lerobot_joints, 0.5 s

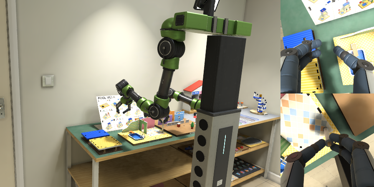R joints -18 -4 106 23 -76 138, 448 -68 115, -4 -8 -100, -51 -86 9, 7, tips 0 -11 145, 12 12 146, -12 12 146. L joints 13 3 111 37 -106 59, 548 259 206, 50 6 -87, -29 -93 -24, 24, tips 0 21 145, 12 -20 146, -12 -19 146. Torso joints 744. Base. Camera -938 1119 680, 81 -56 -19, -56 -83 5
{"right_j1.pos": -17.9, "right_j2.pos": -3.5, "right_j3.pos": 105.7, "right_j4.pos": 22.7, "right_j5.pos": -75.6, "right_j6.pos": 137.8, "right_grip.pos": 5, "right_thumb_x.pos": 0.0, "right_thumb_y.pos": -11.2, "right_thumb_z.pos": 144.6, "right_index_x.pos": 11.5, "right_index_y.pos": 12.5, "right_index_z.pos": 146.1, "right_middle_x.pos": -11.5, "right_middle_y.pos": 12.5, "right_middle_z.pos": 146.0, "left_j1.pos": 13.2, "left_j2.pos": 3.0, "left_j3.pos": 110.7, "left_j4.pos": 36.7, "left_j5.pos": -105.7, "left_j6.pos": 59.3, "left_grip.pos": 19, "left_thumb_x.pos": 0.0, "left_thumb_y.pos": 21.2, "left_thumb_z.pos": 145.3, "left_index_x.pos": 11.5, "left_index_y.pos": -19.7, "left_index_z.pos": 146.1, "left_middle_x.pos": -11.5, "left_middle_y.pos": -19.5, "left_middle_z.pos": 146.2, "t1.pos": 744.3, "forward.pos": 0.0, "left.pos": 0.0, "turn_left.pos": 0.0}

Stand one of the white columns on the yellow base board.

{"right_j1.pos": -17.9, "right_j2.pos": -3.4, "right_j3.pos": 105.4, "right_j4.pos": 22.7, "right_j5.pos": -75.6, "right_j6.pos": 137.8, "right_grip.pos": 11, "right_thumb_x.pos": 0.0, "right_thumb_y.pos": -15.5, "right_thumb_z.pos": 145.1, "right_index_x.pos": 11.5, "right_index_y.pos": 16.4, "right_index_z.pos": 146.4, "right_middle_x.pos": -11.5, "right_middle_y.pos": 16.4, "right_middle_z.pos": 146.3, "left_j1.pos": 13.3, "left_j2.pos": 3.0, "left_j3.pos": 110.7, "left_j4.pos": 36.7, "left_j5.pos": -105.7, "left_j6.pos": 59.3, "left_grip.pos": 19, "left_thumb_x.pos": 0.0, "left_thumb_y.pos": 21.6, "left_thumb_z.pos": 145.2, "left_index_x.pos": 11.5, "left_index_y.pos": -19.8, "left_index_z.pos": 146.1, "left_middle_x.pos": -11.5, "left_middle_y.pos": -19.6, "left_middle_z.pos": 146.2, "t1.pos": 744.2, "forward.pos": 0.0, "left.pos": 0.0, "turn_left.pos": 0.0}
